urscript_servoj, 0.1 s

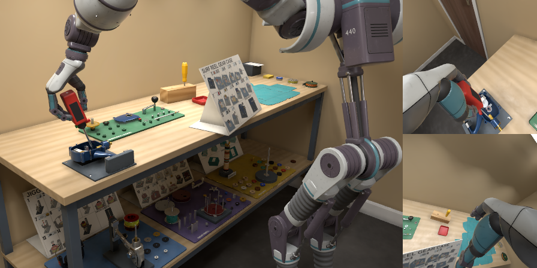R joints 119 21 -63 112 70 -114 81, 597 68 568, 0 0 -100, 100 0 0, 119, tips 21 -14 152, 30 130 154, 6 130 155. L joints 54 121 -73 103 90 -50 94, 287 840 197, 9 -32 -94, 16 -93 33, 36, tips 21 -29 153, 29 -84 154, 5 -86 154. Torso joints 500. Base. Camera -923 989 584, 83 -42 -37, -44 -90 3
servoj([2.0837, 0.3644, -1.0979, 1.9562, 1.2247, -1.9833, 1.4104]) # right
rq_move(0) # right
set_thumb([0.021, -0.014, 0.152]) # right
set_index([0.030, 0.130, 0.154]) # right
set_middle([0.006, 0.130, 0.155]) # right
servoj([0.9496, 2.1178, -1.2719, 1.8015, 1.5718, -0.8801, 1.6340]) # left
rq_move(178) # left
set_thumb([0.021, -0.029, 0.153]) # left
set_index([0.029, -0.084, 0.154]) # left
set_middle([0.005, -0.086, 0.154]) # left
set_torso([0.500])
set_base([0.000, 0.000, 0.0000])

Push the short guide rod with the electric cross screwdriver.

servoj([2.0836, 0.3624, -1.0986, 1.9562, 1.2243, -1.9835, 1.4123]) # right
servoj([0.8922, 2.1028, -1.2069, 1.8462, 1.4848, -0.9466, 1.7259]) # left
rq_move(210) # left
set_thumb([0.024, -0.063, 0.142]) # left
set_index([0.029, -0.062, 0.147]) # left
set_middle([0.006, -0.074, 0.150]) # left
set_base([0.000, 0.000, -0.0003])
